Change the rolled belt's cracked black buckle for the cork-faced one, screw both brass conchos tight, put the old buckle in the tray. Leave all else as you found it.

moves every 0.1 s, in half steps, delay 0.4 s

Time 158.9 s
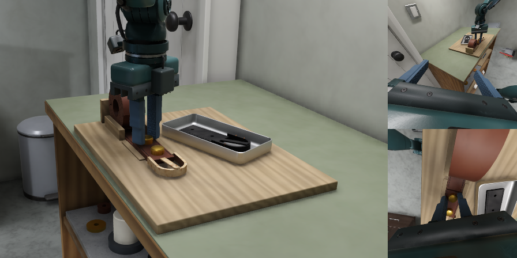C521 R483577435500600500559500581025e464488370 L403531522589533467456538419110e317578543

R500500500500386500500
R500500500500388500500
R499500502500386500500e504518493
R500500500497386501500
R500500500497388501500
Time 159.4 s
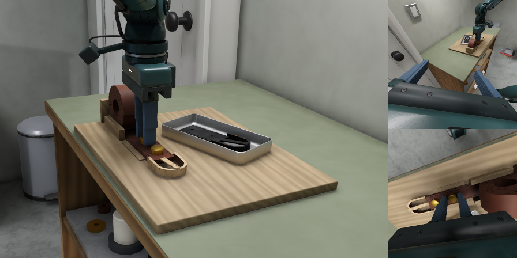C521 R483577434500600500451500587025e465493367 L403531522589533467456538419110e317578543

R500500500500386500500
R500500500500386500500e503518490
R500500500499388502500
R500500500499388502500
R500500500500388500500
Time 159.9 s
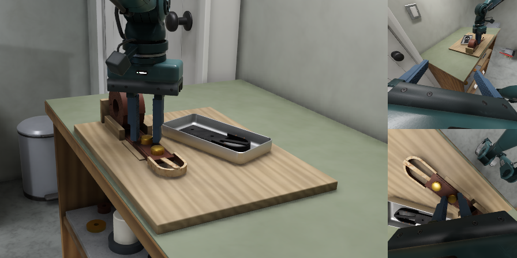C521 R483577434500600499400500504025e466496366 L403531522589533467456538419110e317578543

R500500500498386499500
R500500500498388499500e502510496
R500500500499388502500
R500500500499388502500
R500500500498386499500e503510499
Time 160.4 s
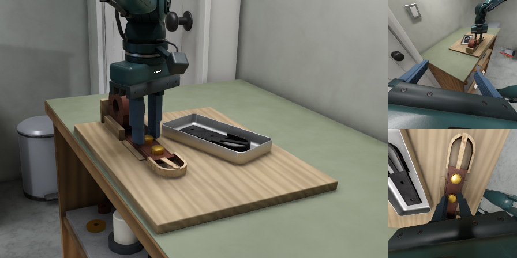C521 R483577434500600500445500416025e467499364 L403531522589533467456538419110e317578543

R500502500498386499500
R500502500499386502500
R500500500499394502500
R500498500500432500500
R500500500500472500500
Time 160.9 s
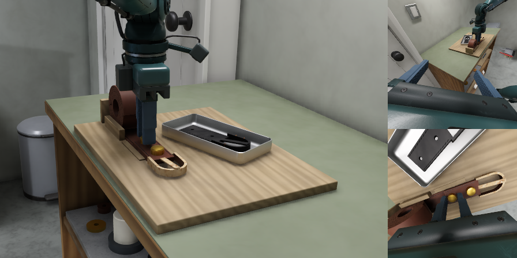C521 R483577435500600500543500410025e467501364 L403531522589533467456538419110e317578543

hold
R499500502500500500484
hold
hold
R500500500
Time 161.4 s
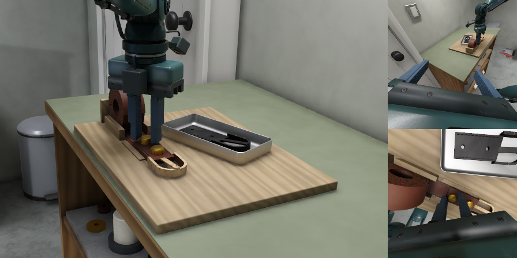C521 R483577434500600500592500460025e467502363 L403531522589533467456538419110e317578543

hold
hold
R500500500500546500500e501506498
R500500500500592500500
R500500500501612498500
R500500500501614498500
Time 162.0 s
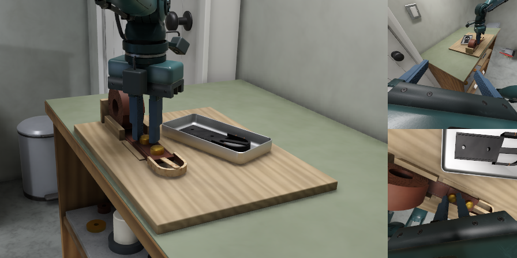C521 R483578435500600500592500461020e467502364 L403531522589533467456538419110e317578543

R500500500500614500500
R501500498500614500500e499496502
R501500498501614498500
R500500500503612499500
R500500500503614499500
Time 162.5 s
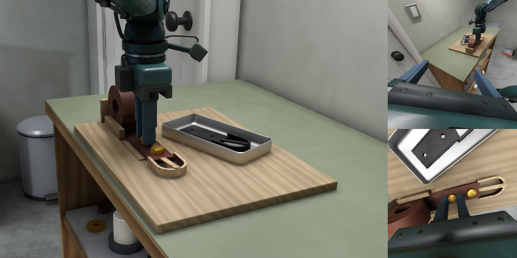C521 R483578435500600500532500405020e467501364 L403531522589533467456538419110e317578543

R500500500502612501500e499494502
R500500500500614500500
R500500500500614500500
R500500500501614498500e497492501
R500500500501612498500
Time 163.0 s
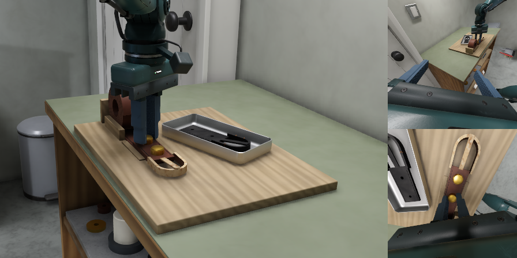C521 R483578435500600500444500417020e467499365 L403531522589533467456538419110e317578543

R498500499501614498500
R498500499500612500500
R498500499500614500500
R498500499500612500500e498490504
R498500499500614500500
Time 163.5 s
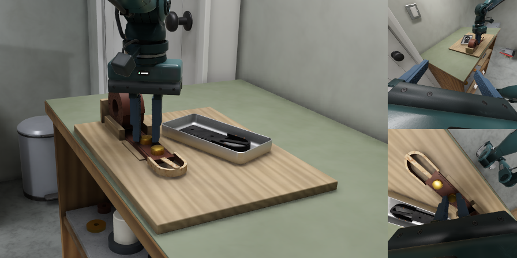C521 R483578435500600500401500515020e466497366 L403531522589533467456538419110e317578543

R498500499500614500500
R498500499500614500500
R498500499500612500500
R498500499500612500500e496482511
R498500499500614500500
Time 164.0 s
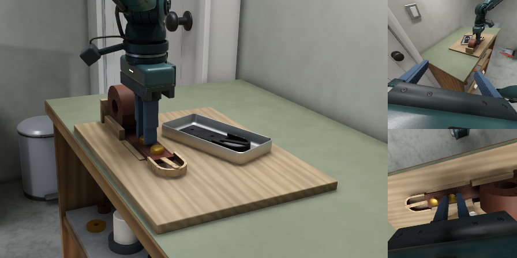C521 R483577435500600500463500593020e465494367 L403531522589533467456538419110e317578543

R498500499500612500500
R498500499500612500500
R498500499500612500500e493478517
R498500499500606500510
R498500499500568500506
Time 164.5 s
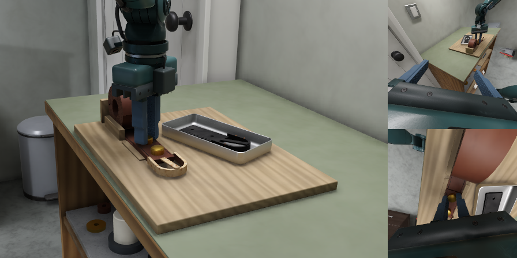C521 R483578435500600500560499580020e464488370 L403531522589533467456538419110e317578543

R500500500500526500500
hold
R502500501500492500500
R502500501500454500500
R500500500499412502500
